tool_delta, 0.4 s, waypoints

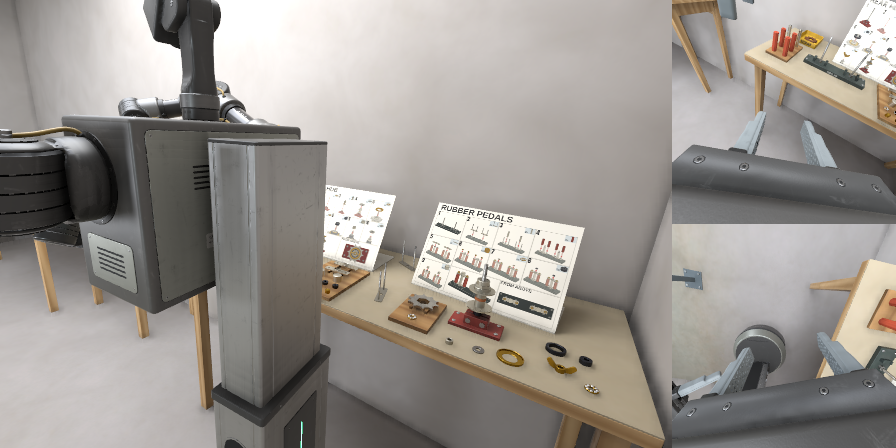R -615 255 1045, -1 100 1, 18 0 98, 89. L -548 326 856, 19 50 85, 98 0 -21, 50. Base. Camera 488, 1 27 96, 100 -5 0

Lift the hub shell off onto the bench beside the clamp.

R500500501500500500500 L500500501500500500500 B501500466
